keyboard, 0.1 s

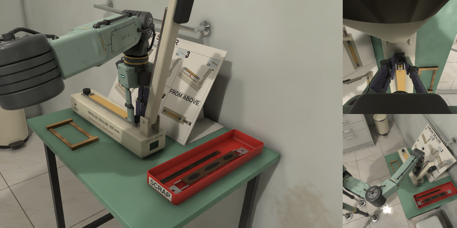R -79 379 756, 0 100 0, -76 0 -65, 23. Base. Camera 477, 2 44 90, 100 -5 0

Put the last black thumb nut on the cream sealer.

> e11 x23
